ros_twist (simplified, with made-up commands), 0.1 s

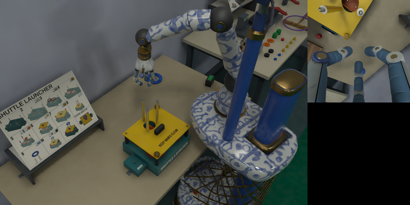R 369 288 1089, 2 -2 -100, 97 25 1, 28, tips 0 -22 147, 19 11 146, -19 11 147. Base. Camera -515 936 2022, 56 -44 -70, -62 -78 0

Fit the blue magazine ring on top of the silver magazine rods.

twist: {linear: {x: 0.157, y: -0.154, z: -0.002}, angular: {x: 0.00, y: 0.00, z: -0.12}}
gripper: {position: 0.058}
thumb: {thumb_x: 0.000, thumb_y: -0.058, thumb_z: 0.000}
index: {index_x: 0.049, index_y: 0.026, index_z: 0.000}
middle: {middle_x: -0.050, middle_y: 0.026, middle_z: 0.000}
cmd_vel: {linear: {x: 0.000, y: 0.000}, angular: {z: 0.00}}
